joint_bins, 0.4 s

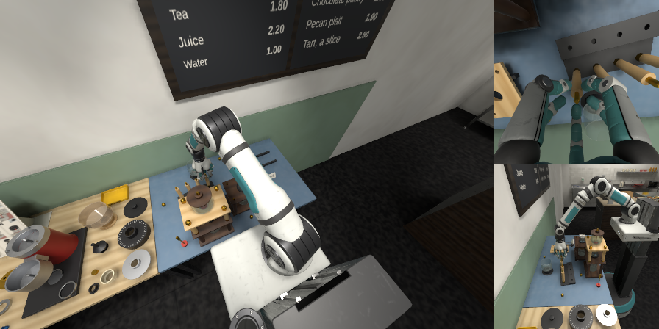R joints -14 54 87 0 39 -15, 639 145 138, 0 0 -100, 88 48 0, 36, tips 0 -26 147, 25 -8 146, 15 21 147, -16 21 147, -25 -8 147. Torso joints 852. Base. Head -25 52. Camera 12 156 972, 56 -26 -79, -42 -91 0

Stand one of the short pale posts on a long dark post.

128 135 126 128 124 128 59 128 128 128 128 128 128 128 128 128 128 128 128 128 128 128 128 128 128 128 128 128
